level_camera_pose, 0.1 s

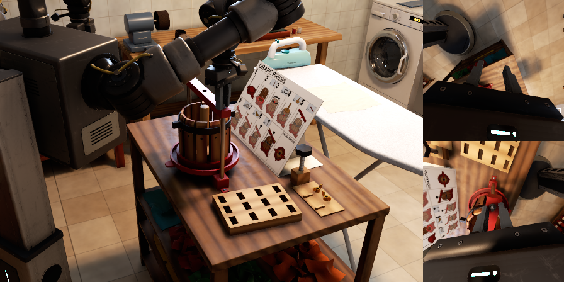R 38 574 1223, 0 100 -1, -66 0 -75, 22. L -446 534 1535, 0 100 0, 28 0 96, 44. Base. Camera 1681, 0 50 87, 100 -1 0
R510644556500600499434500425022 L389633634500600500528500596044 B500500500

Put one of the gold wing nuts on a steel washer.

R511642555500600499434500425022
